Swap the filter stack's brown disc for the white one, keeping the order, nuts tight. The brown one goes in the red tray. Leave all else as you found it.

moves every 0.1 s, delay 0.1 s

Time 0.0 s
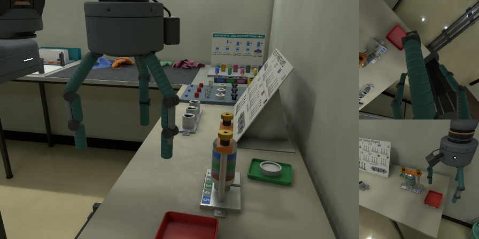C521 R481552356500600500482500402128e447441385

hold
B500505500
B500517500
B500533499
B500547499
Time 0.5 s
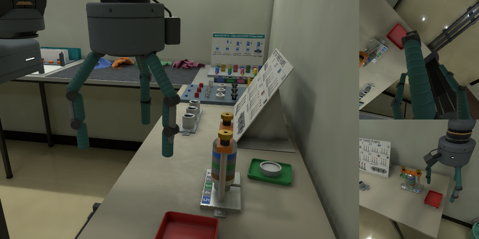C521 R482553359500600500482500402128e448441387

B500554499
B500553500
B500545500
B500533499
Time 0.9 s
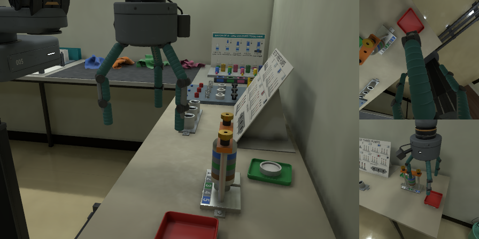C521 R486552383500600499482499402128e451441408

B500516499
hold
hold
hold
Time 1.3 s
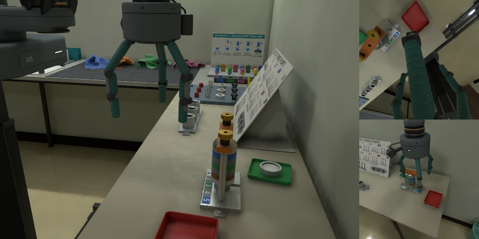C521 R487552389500600499482499402128e453441417

hold
hold
hold
hold
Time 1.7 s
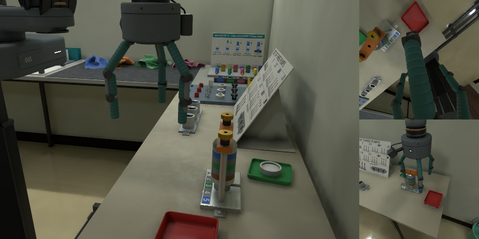C521 R487552388500600500482500402128e453441416

hold
hold
R504500501500508500460
R508500502500518500460
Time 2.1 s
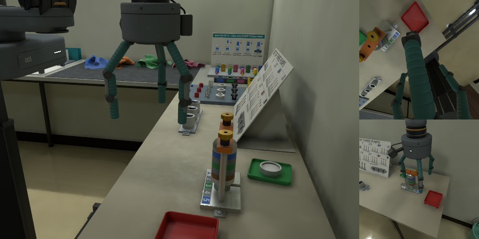C521 R487552388500600500480500402128e453441416

R514500503500532500460
R518500504500543500460
R521500505500548500460
R522501505500550500460
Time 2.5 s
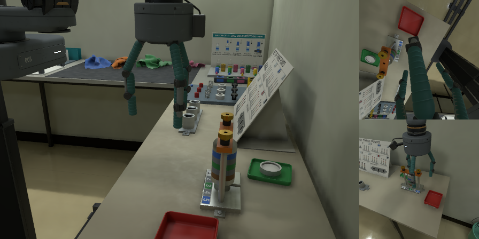C521 R493552389500600500434500425104e456443418

R522501505500550500460
R521500505499550500460
R521500505499550500462
R522500505500550499500
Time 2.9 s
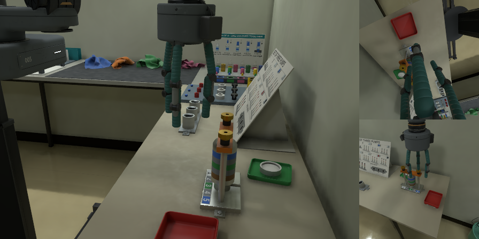C521 R503552391499600500401499489068e462448420

R522500505500551499500
R521500504500551500500
R521500505499550500500
R522501505499550500500
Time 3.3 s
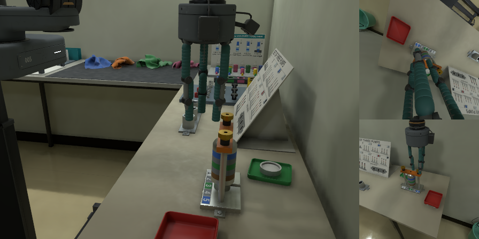C521 R512552393500600500420499560044e468453421

R522503505500550500500
R520506504500547500500
R515510503499537500500
R510512503499525499500
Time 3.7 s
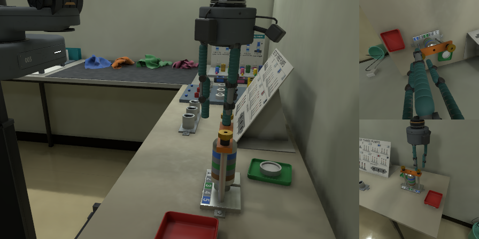C521 R521554395499600500478499598044e473460423

R505508501500512499500
R502502500500504499500
hold
hold
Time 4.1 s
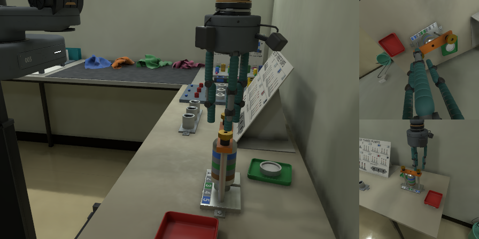C521 R523557396500600500495500600044e475463423

R500500501500509500500
R501501501500521500500
R501502501500534501500
R501504501500541501500
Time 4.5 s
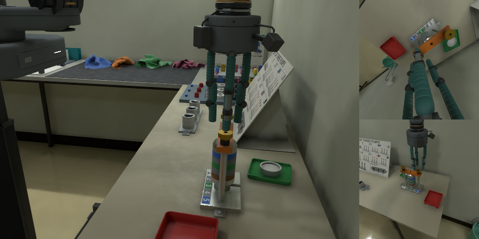C521 R523557396500600500516500599044e475464424

R502512501500533500500
R501518501500519500500
R500517500500508500500
R500511500500502500476
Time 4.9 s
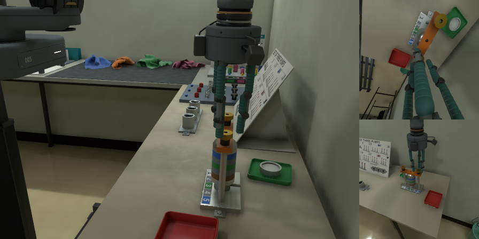C521 R524562397500600500554500584044e477468424

R500506500
hold
hold
R500499500
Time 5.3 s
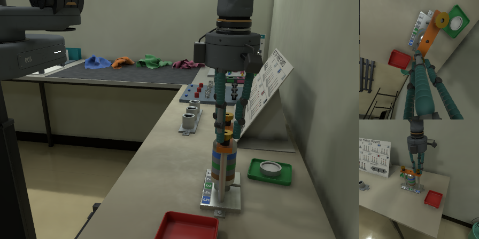C521 R524565396500600500554500584030e477469424

hold
hold
hold
hold
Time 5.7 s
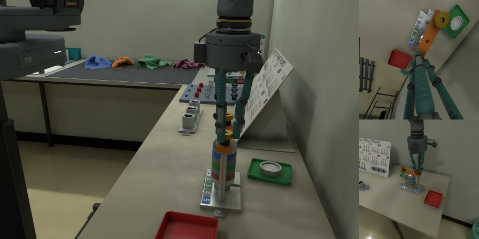C521 R524565396500600500554500584028e477469424

hold
R500499501500476500500
R500499500500451500500
R500499500500440500500
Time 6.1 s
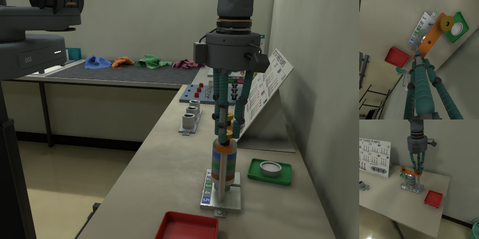C521 R524565396500600500533500594028e477469424

R500499500501439500500
R500499500501439500500
R500499500501439499500
R500499500501440499500
